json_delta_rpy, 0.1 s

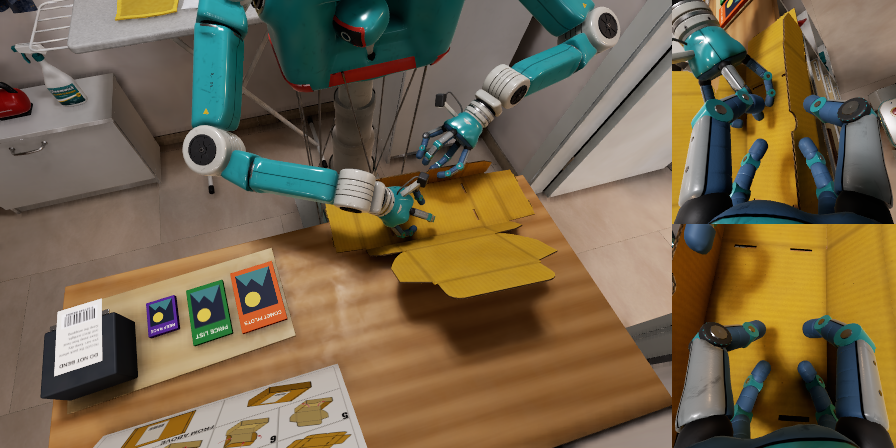R 451 -13 28, 4 70 -71, 70 -53 -49, 47, tips 0 -31 123, 32 0 123, 0 29 123, -28 0 123. L 362 52 81, 26 -77 -59, -95 -32 1, 52, tips 0 33 123, 33 0 123, 0 -33 123, -31 0 123. Base. Camera 781 -302 708, -47 14 -87, 30 95 -1

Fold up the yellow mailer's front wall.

{"right": {"grip": 0.56, "middle": {"middle_x": 0.0, "middle_y": 1.2, "middle_z": 0.1}}, "left": {"position": {"x": -3.2, "y": 22.9, "z": 8.7}, "rotation": {"roll": -0.8, "pitch": 4.4, "yaw": 1.3}, "grip": 0.60, "ring": {"ring_x": -2.8, "ring_y": 0.0, "ring_z": -1.2}}}
